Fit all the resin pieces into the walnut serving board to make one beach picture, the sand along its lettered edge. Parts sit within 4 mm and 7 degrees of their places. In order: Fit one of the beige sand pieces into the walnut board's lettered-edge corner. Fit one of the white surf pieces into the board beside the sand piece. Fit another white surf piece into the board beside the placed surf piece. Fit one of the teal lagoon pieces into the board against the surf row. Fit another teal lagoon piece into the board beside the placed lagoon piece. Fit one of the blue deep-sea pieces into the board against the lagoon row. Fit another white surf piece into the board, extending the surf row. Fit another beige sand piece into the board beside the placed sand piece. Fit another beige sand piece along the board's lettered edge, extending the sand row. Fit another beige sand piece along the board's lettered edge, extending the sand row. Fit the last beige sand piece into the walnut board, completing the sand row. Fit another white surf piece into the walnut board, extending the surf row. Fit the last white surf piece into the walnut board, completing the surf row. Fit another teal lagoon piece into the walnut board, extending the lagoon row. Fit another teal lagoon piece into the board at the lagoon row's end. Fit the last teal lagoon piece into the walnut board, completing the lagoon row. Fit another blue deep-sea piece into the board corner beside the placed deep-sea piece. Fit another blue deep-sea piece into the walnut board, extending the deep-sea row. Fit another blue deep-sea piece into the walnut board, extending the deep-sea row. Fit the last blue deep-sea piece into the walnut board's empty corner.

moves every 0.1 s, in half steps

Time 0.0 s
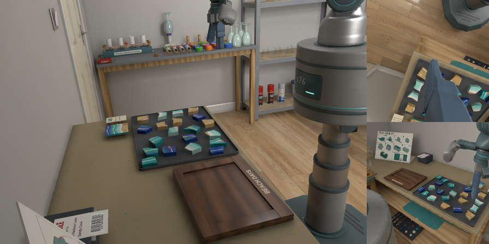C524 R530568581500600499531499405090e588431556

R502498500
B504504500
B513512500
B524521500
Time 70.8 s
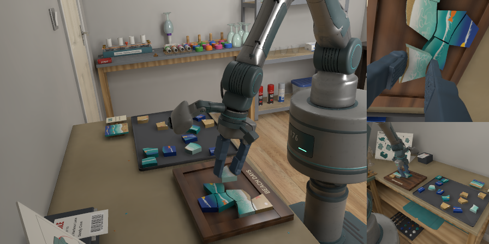C524 R514620419476597494406475475031e580492474

R521506475500530500500
R510504490
R504500499
R502498502498502500500
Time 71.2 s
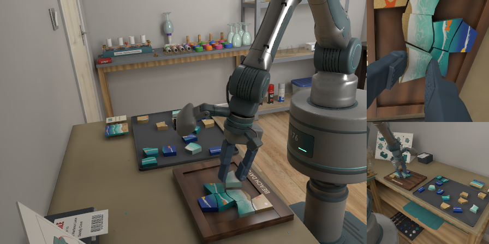C524 R516621417475597497405475484031e581493471

hold
hold
hold
R501496504
hold
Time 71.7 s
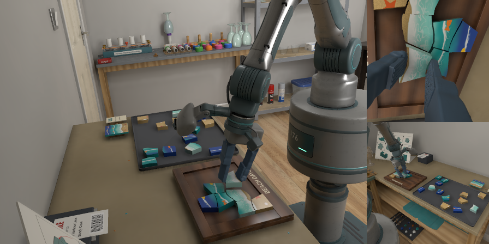C524 R516621417475597496404475485031e581493471

R499496506
hold
hold
hold
R503500503
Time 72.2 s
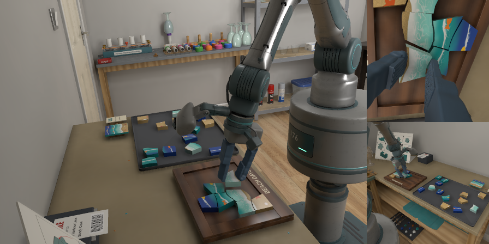C524 R516621417475597496404475485031e581493471

R503504503500502500500
R503506505
R501508504500502500500
R500508502
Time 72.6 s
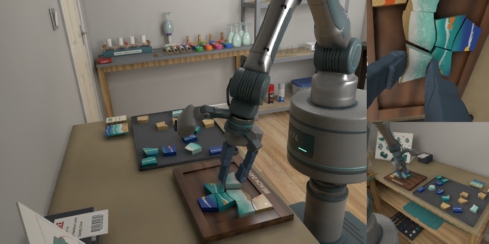C524 R516623418475597497404475486031e580494470

R500508500
R500506498
R500506498
R500504500
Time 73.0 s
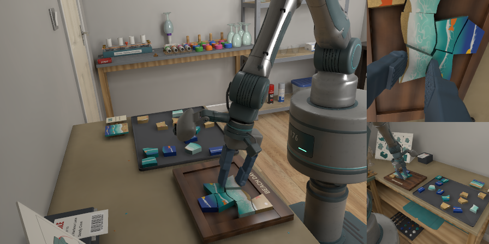C524 R516625417475597497404475486031e579495469

R500502502
R500500502500500500510
R502500502500500500503
R502498502
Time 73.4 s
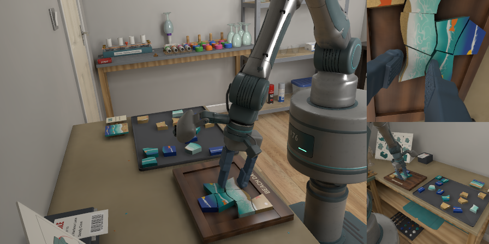C524 R516626417475597497404475486041e579496469

hold
hold
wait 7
R502484502
R501472504500500500508
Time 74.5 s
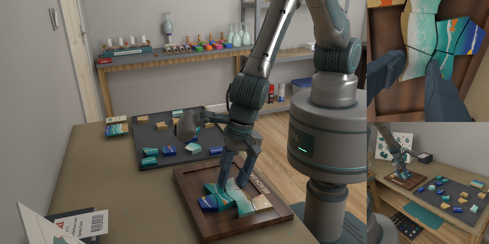C524 R516625417475597497404475486034e579495469

R496470519
R488476539
R477486574500502500500
R468492607
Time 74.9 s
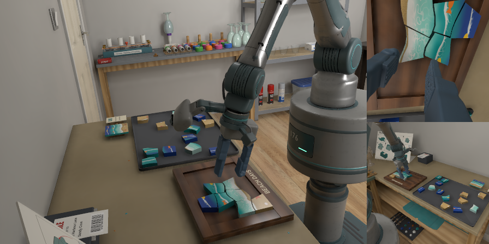C524 R513620425475597497404475486042e580491475

R460496627
R459496632500502498500
R459498634
R459498634502502500500
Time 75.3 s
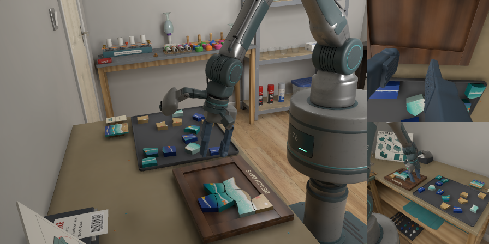C524 R504620452476597496404476488042e576487489

R460498636502502500500
R458498636
R457498634502502500500
R459498634502504500500
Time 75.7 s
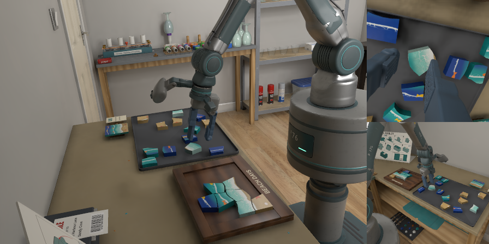C524 R495620480476597497404476488042e571486502

R459498634
R457498634502502500500
R457498632502502500500
R457500632
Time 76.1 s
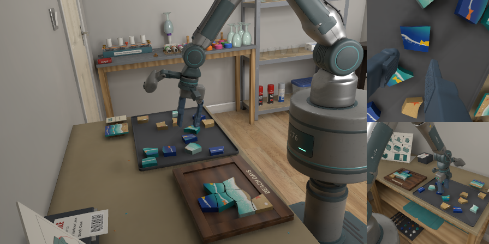C524 R485620508477597497403477490042e566488516

R460502627502502500500
R464506616
R473514586502502500500
R483518553
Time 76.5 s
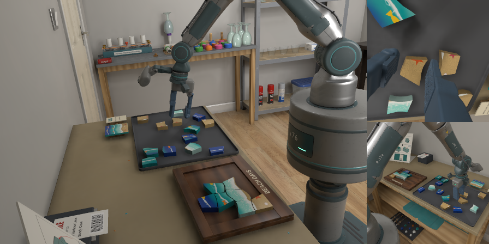C524 R477622533478597497403478491042e561492527

R492512522
R499502506
hold
hold
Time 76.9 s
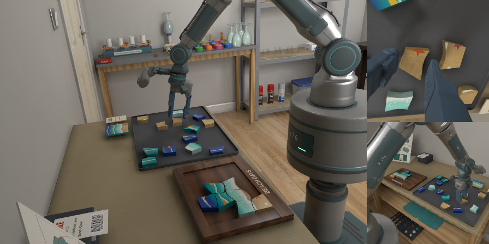C524 R476624536478597498403477491042e559494529

hold
hold
R503498497
R503498495
hold
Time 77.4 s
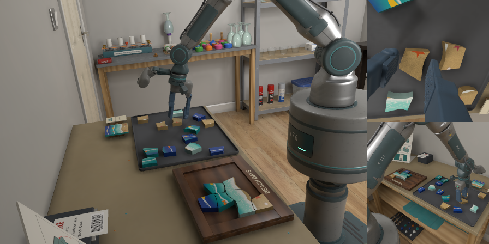C524 R476624535478597498403477491042e559494529

R502496498
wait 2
R502510502500502500500
R500520502
R500522502
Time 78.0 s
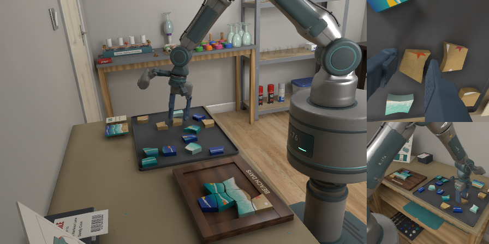C524 R476627535478597498403478492042e558495529

R502514500500500502500
R504506499
R504500499500500500491
hold
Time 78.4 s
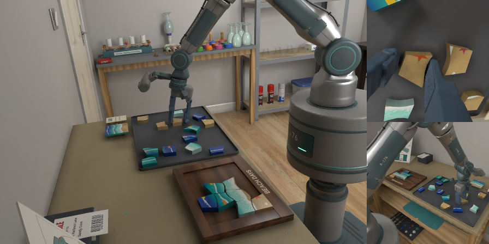C524 R476629536477597499403477492042e557496529

hold
hold
R502494498
R502476500500500502496
R503456497
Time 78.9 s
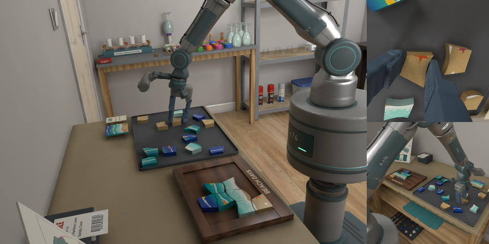C524 R476627535477597499403477492036e558495529

R511452483
R516460462500498500500
R529476428500494498500
R542486399500492498500
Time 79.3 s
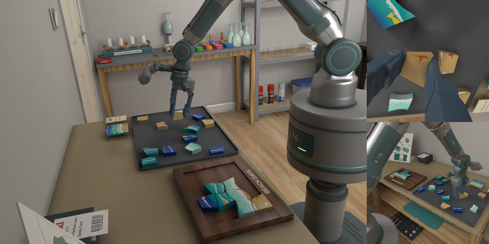C524 R479620528477597498403477490036e563490525

R549494379500492500500
R552496372500490500500
R554498370500490500500
R554498370498490498500
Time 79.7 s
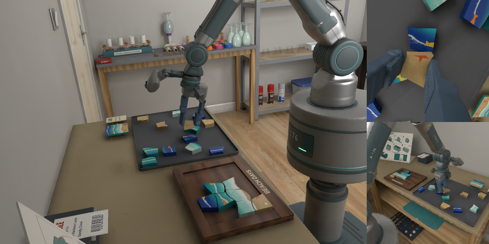C524 R490619502477597498404477484036e569486512

R556498369498490498500
R556498371498490498500
R554498372498492500500
R554496372498492500500
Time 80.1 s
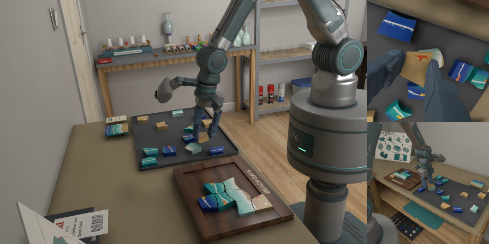C524 R502619474478597496405477477036e575484500

R554498370498490500500
R554498370498490498500
R552498370498490498500
R552496372498490498500
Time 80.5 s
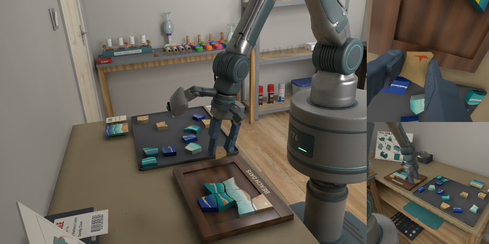C524 R513619447478597495407478471036e580485487

R554498372498490500500
R554498372498492498500
R551500376498492498500
R545502388498492498500
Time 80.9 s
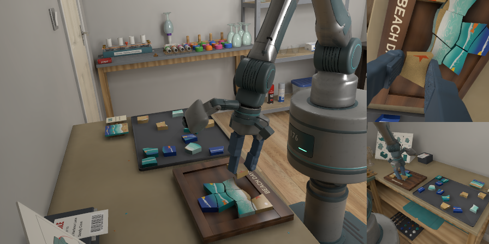C524 R525619420479598493409478465036e585489474

R535506417498492500500
R522506448
R509504477
hold
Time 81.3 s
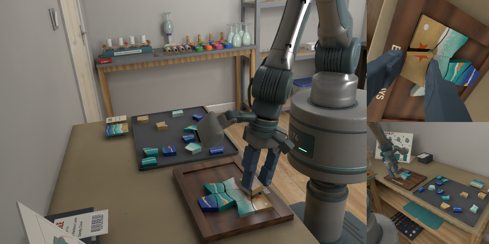C524 R530621407479597492410478462036e586492467

hold
hold
hold
hold
R501496506
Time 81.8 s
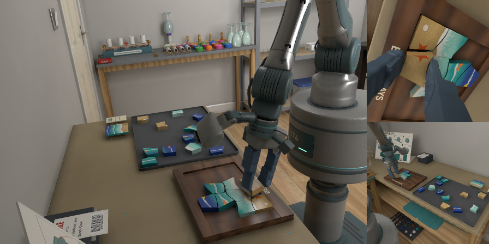C524 R530621407479597492410478462036e586492467

hold
hold
hold
R500498502
R500502502
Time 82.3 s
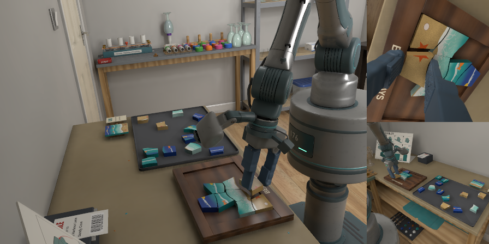C524 R530621408479597492410478462036e586492468

R500504502498502500500
R500508502
R500508502
R500508498
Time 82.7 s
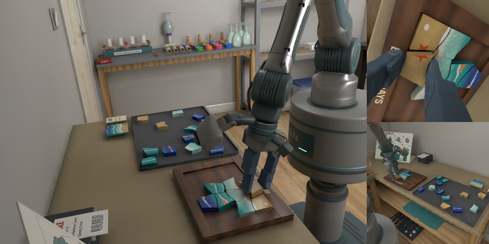C524 R530623407479597491410477463036e586493467

R497504497
R497504497
R500506500
R500506502
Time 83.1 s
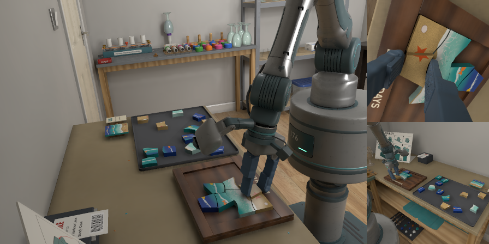C524 R529625407479597491410477463036e585494466

R500502502500500500510
hold
hold
hold
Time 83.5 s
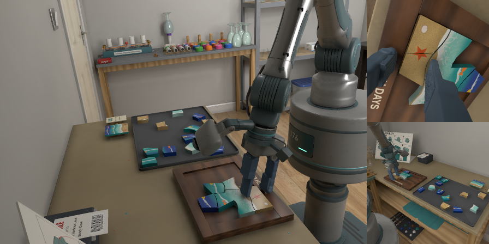C524 R529626407479597491410477463046e584495465

hold
R502498502500500500492
hold
hold
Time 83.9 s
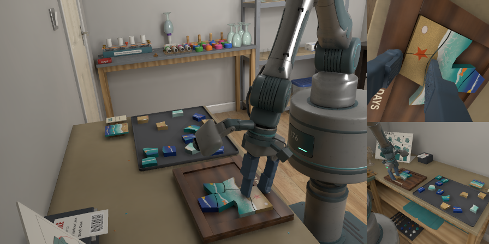C524 R529626406479597492410478463038e585495465

hold
hold
R501484504
R501470504500500500510
R499468513498492500500
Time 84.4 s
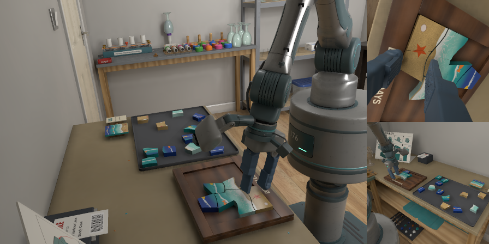C524 R529622407479597491410477463038e585493467

R496478521500478500500
R495488542500458500500
R494492559500440498500
R495496573500430498500
